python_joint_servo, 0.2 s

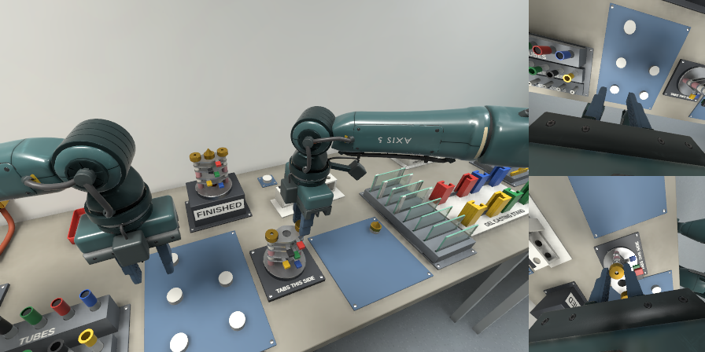R joints 98 26 -102 95 -83 80 -37, 463 -78 121, 0 1 -100, -97 -26 0, 25. L joints 89 52 -83 130 -87 95 -81, 338 172 157, 0 0 -100, 35 -94 0, 36. Torso joints 366. Base. Head 0 37. Camera 116 0 504, 80 0 -60, -1 -100 0
right.servo_j([1.716, 0.452, -1.787, 1.665, -1.449, 1.404, -0.645])
right.gripper.move(0.025)
left.servo_j([1.556, 0.903, -1.450, 2.269, -1.512, 1.659, -1.417])
left.gripper.move(0.036)
torso.move(0.366)
base.move(0.000, 0.000, 0.000)
head.move(-0.005, 0.647)

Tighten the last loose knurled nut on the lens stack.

right.servo_j([1.724, 0.447, -1.798, 1.657, -1.435, 1.404, -0.113])
right.gripper.move(0.021)
left.servo_j([1.556, 0.903, -1.451, 2.269, -1.512, 1.659, -1.416])
